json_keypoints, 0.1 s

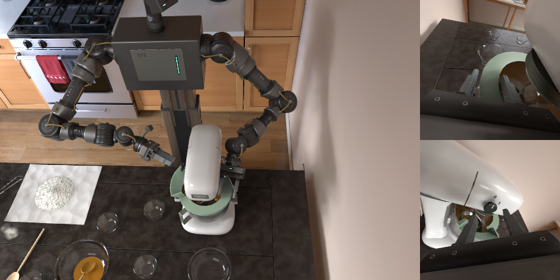R 475 56 373, 33 88 -34, 75 -3 67, 56. L 542 283 226, 85 -17 -50, -20 -98 0, 50. Base. Camera 1289 331 1547, -61 -8 -78, -5 100 -6
{"right": {"points": [434.6, -49.6, 413.4, 446.3, 56.9, 347.3, 502.9, 55.0, 397.9]}, "left": {"points": [440.4, 304.0, 286.6, 535.0, 248.6, 226.5, 549.1, 317.4, 226.3]}, "base": [0.0, 0.0, 0.000]}

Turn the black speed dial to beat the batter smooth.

{"right": {"points": [434.8, -49.6, 413.3, 446.4, 57.0, 347.3, 503.1, 55.0, 397.8]}, "left": {"points": [440.1, 303.3, 287.0, 536.2, 247.8, 229.4, 550.3, 316.6, 229.4]}}
